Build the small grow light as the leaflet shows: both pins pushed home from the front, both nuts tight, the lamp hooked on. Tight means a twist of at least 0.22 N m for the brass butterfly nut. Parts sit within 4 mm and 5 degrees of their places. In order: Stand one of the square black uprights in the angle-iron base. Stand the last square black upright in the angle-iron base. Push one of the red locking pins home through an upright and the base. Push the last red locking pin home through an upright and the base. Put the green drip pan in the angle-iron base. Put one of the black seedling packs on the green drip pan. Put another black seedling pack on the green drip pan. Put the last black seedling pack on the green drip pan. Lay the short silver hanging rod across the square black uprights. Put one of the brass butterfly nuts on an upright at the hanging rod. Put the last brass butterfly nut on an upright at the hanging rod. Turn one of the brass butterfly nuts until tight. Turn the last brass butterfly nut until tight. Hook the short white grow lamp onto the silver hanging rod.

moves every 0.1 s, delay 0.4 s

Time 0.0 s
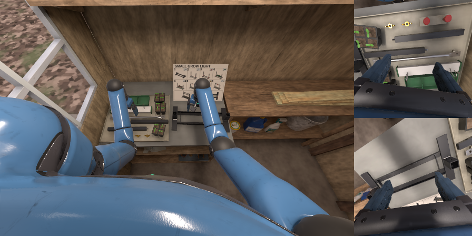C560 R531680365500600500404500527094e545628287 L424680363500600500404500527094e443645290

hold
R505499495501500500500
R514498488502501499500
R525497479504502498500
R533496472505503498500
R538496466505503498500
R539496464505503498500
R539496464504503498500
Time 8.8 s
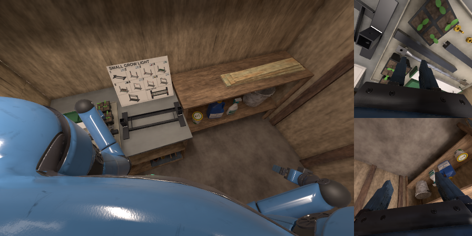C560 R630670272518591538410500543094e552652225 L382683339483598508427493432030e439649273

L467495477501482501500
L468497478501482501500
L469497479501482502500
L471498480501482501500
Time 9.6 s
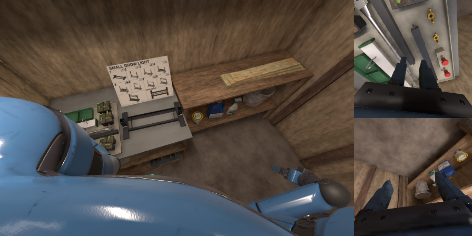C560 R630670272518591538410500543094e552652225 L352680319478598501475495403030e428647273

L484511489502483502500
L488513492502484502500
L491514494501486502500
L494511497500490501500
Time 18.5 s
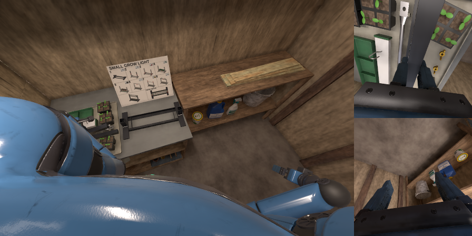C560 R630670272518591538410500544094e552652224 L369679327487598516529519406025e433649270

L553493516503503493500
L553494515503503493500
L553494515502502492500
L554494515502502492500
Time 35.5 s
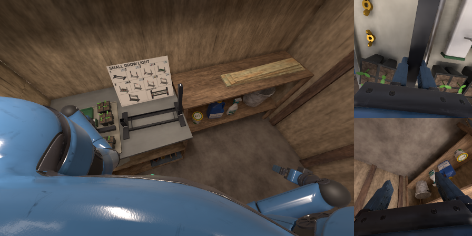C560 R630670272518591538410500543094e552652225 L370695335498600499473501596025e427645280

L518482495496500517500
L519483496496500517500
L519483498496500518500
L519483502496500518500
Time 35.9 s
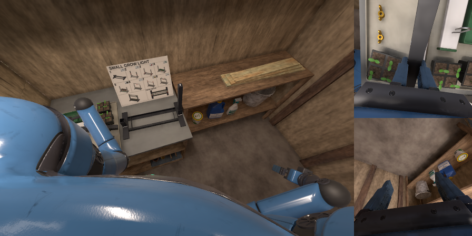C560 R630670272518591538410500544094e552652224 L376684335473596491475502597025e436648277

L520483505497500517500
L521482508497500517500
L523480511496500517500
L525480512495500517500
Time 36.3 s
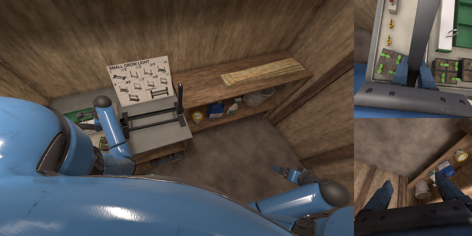C560 R630670272518591538410500544094e552652225 L384676334448584486475501597025e445650272

L525482511495501515500
L521486509496501511500
L515489506498500508500
L508493502499500504500
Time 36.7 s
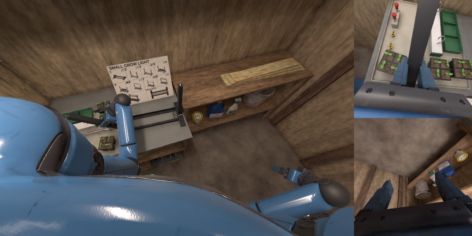C560 R630670272518591538410500544094e552652225 L393668337427566481475499597025e449651272

L502498500
hold
hold
L497499501503499503500
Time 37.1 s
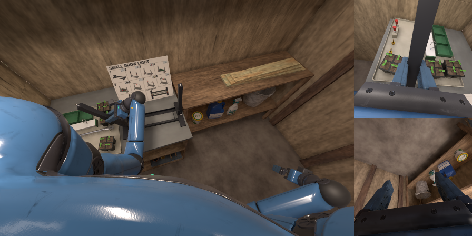C560 R630670272518591538410500543094e552652224 L403662341416550479475500597025e452650276

L494498503507498505500
L491499504510497506500
L489499505512497507500
L489500505512497507500
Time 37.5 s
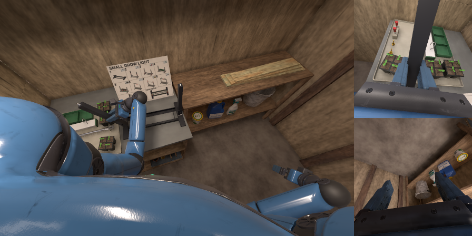C560 R630670272518591538410500543094e552652225 L403662342416550479476500597025e452650276

L491501505510498507500
L496504504506499506500
L501506503501499505500
L503504503498499504500
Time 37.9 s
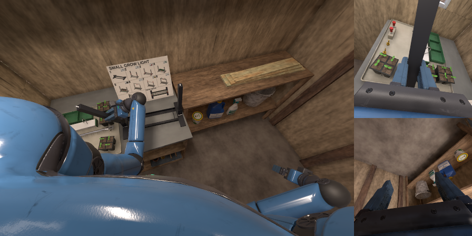C560 R630670272518591538410500543094e552652224 L399662343413545482472484595025e452650275

L503501502496500503500
L503499502495500504500
L503497503495500505500
L504497506493500505500
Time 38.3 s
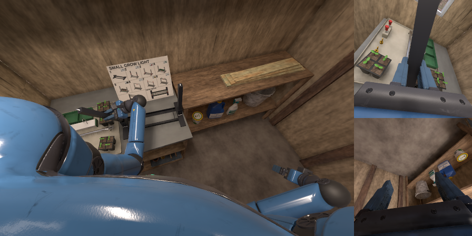C560 R630670272518591538410500543094e552652225 L397664345409538483472473592025e452650276

L506497508491500506500
L507498509491500507500
L506499509491500506500
L506500509491500506500
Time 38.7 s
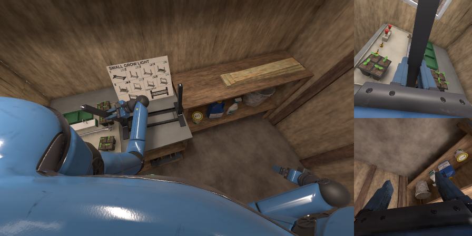C560 R630670272518591538410500543094e552652224 L398664347407532481473477593025e452649278

L506500508492500506500
L506500507493500505500
L504501506494500504500
L503500503
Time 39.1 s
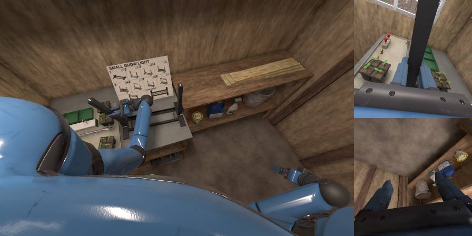C560 R630670272518591538410500543094e552652224 L401663351405521477474487596025e453647284

hold
hold
hold
L502503502498500502500
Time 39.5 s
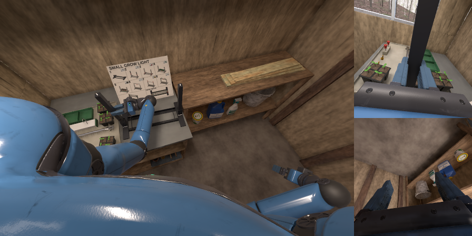C560 R630670272518591538410500543094e552652224 L404664354404510475475496597025e455645290

L504508504496500504500
L503514504496500503500
L502519502498500501500
L501520501
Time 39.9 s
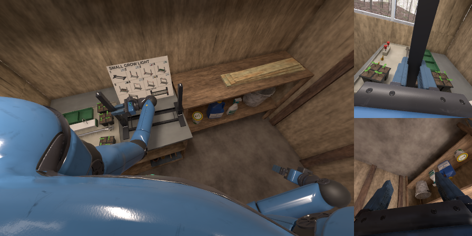C560 R630670272518591538410500543094e552652225 L404664355404509475475497597025e455645290

L500518500
L500514499
L500510499
hold
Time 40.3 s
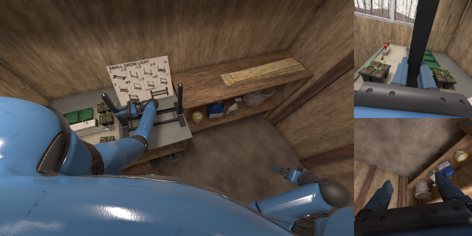C560 R630670272518591538410500543094e552652224 L405672356403504475475500597025e455643295

hold
hold
L500500499500500500525
hold
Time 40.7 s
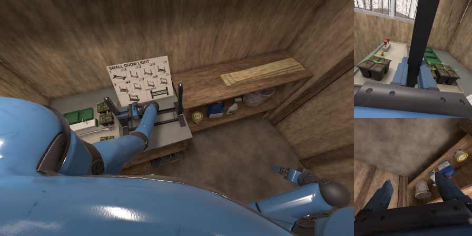C560 R630670272518591538410500543094e552652224 L405678356403505475475500597025e456641298

hold
hold
L500500500
hold
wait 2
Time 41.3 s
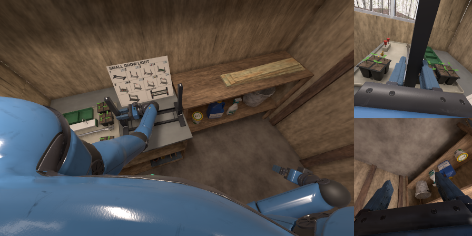C560 R630670272518591538410500543094e552652225 L405678356403505475475500597040e456641298

hold
hold
hold
L513499504
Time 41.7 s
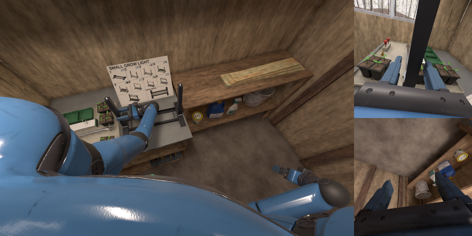C560 R630670272518591538410500543094e552652225 L405678356403505475475500597050e456641298

L527499506
L535500504501502499500
L535503499503504498500
L525509485505507495500
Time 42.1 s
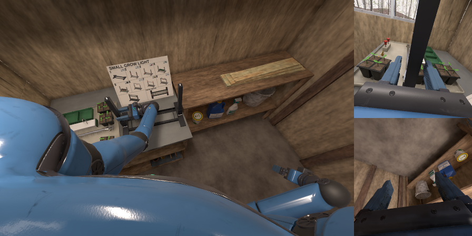C560 R630670272518591538410500543094e552652225 L406678356403505475475500597050e456641299

L513513473507509493500
L496514463508508491500
L480510459509505489500
L468507460508500490500
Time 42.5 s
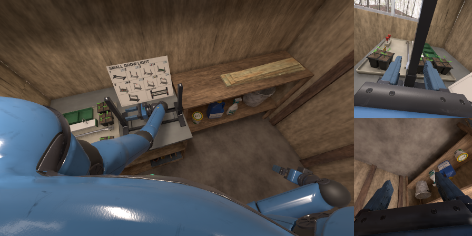C560 R630670272518591538410500543094e552652224 L420679357402508480480497598050e461640299

L461503464506496491500
L457500468504494492500
L456499470503492492500
L455498471502490492500
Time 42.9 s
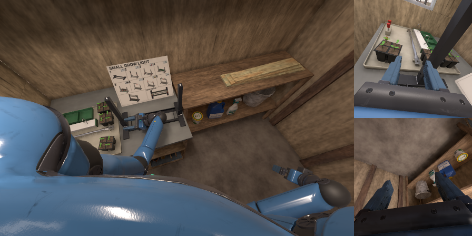C560 R630670272518591538410500543094e552652225 L417684341403524492488487598050e456650274

L454497473501489492500
L453497474501488492500
L452498474501487492500
L452499475500486492500
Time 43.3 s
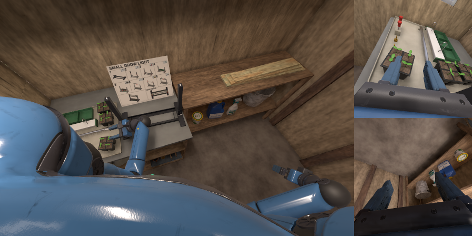C560 R630670272518591538410500543094e552652225 L397684326409538484476484596050e452652257

L453499477500484492500
L453500479500483492500
L454503480499483491500
L456506483499484491500
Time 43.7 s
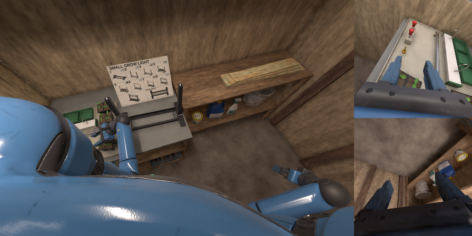C560 R630670272518591538410500543094e552652225 L377684314419550468457486589050e451652257

L458509486500485492500
L466509490500488494500
L475507494500492496500
L486504497500495498500
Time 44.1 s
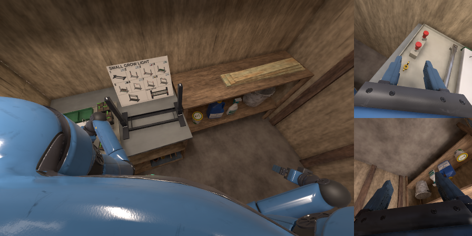C560 R630670272518591538410500543094e552652225 L356685305437559450435494575050e443651268

hold
hold
L500499500
hold
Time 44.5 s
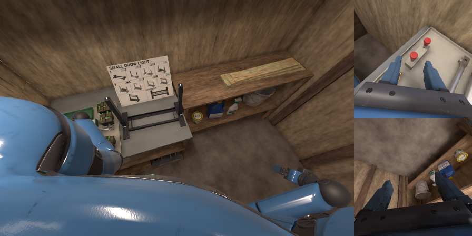C560 R630670272518591538410500543094e552652225 L343688301451564441423500564050e430646278

hold
hold
L499501501
hold
hold
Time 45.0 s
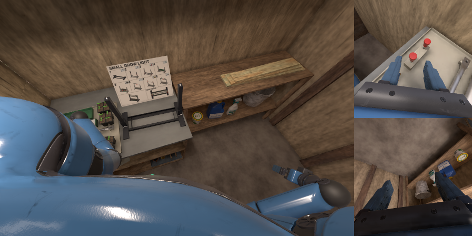C560 R630670272518591538410500543094e552652225 L343688301451564440423500563050e428646279

L496505493
L491511487
L490514486
L490513487
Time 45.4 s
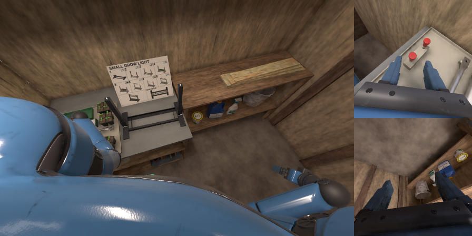C560 R630670272518591538410500543094e552652225 L342689301451564440423500563050e427645280

L491511489500501499500
L494508492
L497504496
hold
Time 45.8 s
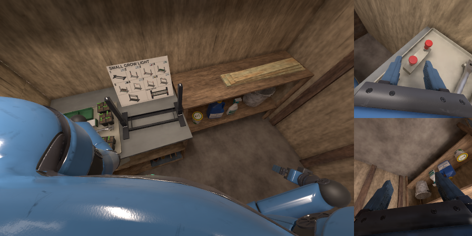C560 R630670272518591538410500543094e552652225 L339693297451564440422500563050e427646278

hold
L500500500500500500460
L500500500500500500460
L500500500501500500460
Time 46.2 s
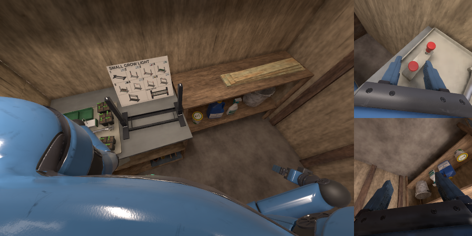C560 R630670272518591538410500543094e552652225 L337697293452564441423501564050e426646277

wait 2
L500499500499500501461
hold
L500500500500500500500
L500500500
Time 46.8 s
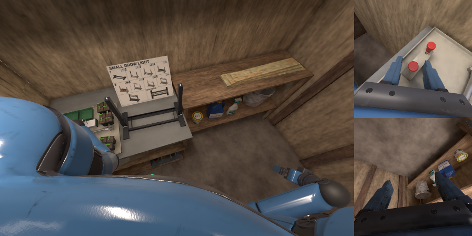C560 R630670272518591538410500543094e552652225 L336697293451565441423500564039e426646277

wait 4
L500495500
L500491500
L500489500
L500489500
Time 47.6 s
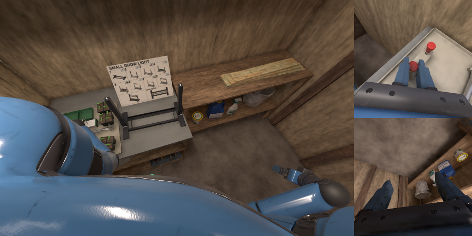C560 R630670272518591538410500543094e552652225 L336697293451564441423500564020e426646277

L500489500
L500488500
L500486500
L500484500
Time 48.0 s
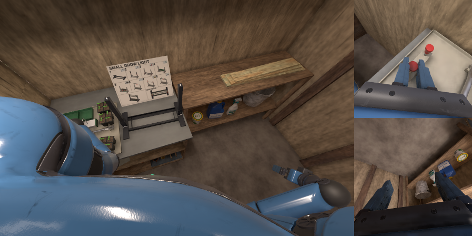C560 R630670272518591538410500543094e552652225 L336693293451564441423500564020e426646277

L500489499
hold
hold
hold
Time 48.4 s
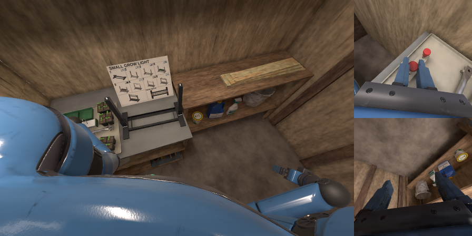C560 R630670272518591538410500543094e552652225 L336688293451564441423500564020e426646276

L509496505503500501500
L519491511507500502500
L531488516511500503500
L541486520514499504500
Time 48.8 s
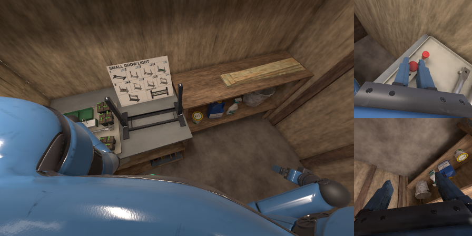C560 R630670272518591538410500543094e552652225 L336685293451564441423500564020e427646276

L546486522516499504500
L547489523516499502500
L548492523516498501500
L549495523516497501500
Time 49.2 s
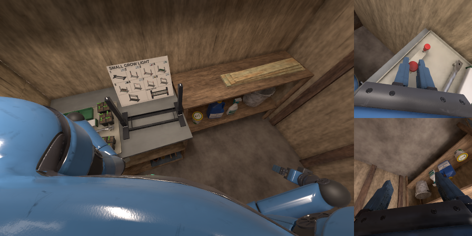C560 R630670272518591538410500544094e552652225 L347681299449569450423489563020e433648273

L550497522515496500500
L550499521515496499500
L551502521515495497500
L552504520515495496500
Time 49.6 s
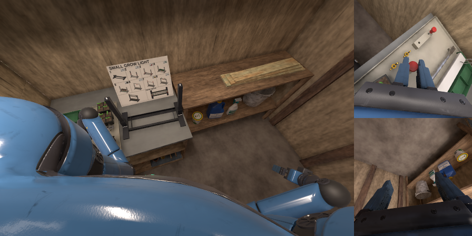C560 R630670272518591538410500544094e552652225 L368677309446578467423470556020e443651266

L553506518515495496500
L553508516514494495500
L553509516513494493500
L553509515513494493500
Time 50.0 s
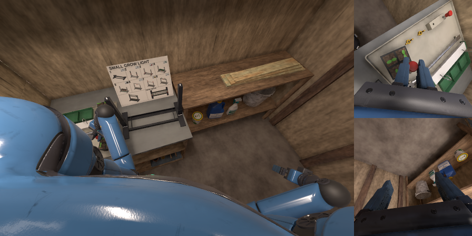C560 R630670272518591538410500544094e552652225 L390676318449584482419460543020e450652260

L554510514513494492500
L554511513513494492500
L554511513513494491500
L554511513513494491500
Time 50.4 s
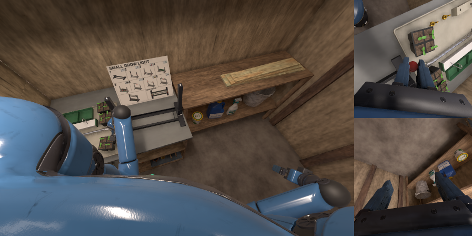C560 R630670272518591538410500544094e552652225 L414679326456590497413459527020e452652254

L554511513514494491500
L554512513514494491500
L554512514514494490500
L554512515514494490500
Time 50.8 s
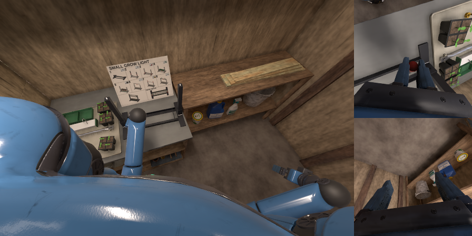C560 R630670272518591538410500544094e552652225 L438684331466593511407465511020e452652249

L553512516514495491500
L552512518514495492500
L550513521515494492500
L548514524516494493500
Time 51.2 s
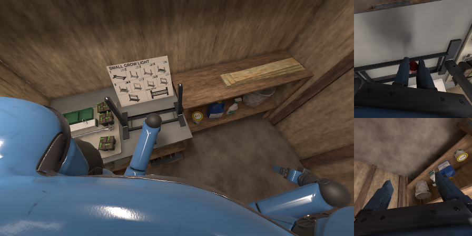C560 R630670272518591538410500543094e552652225 L462689337477593528403477496020e449652247

L543514525515494494500
L537513524514495495500
L527510519511497497500
L517507513507498498500
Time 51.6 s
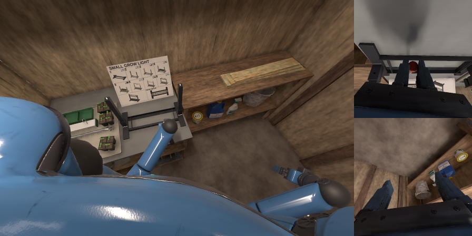C560 R630670272518591538410500543094e552652225 L484694346483587547402490483020e449652251

L508504507
L503501502501500500500
L500500500
hold
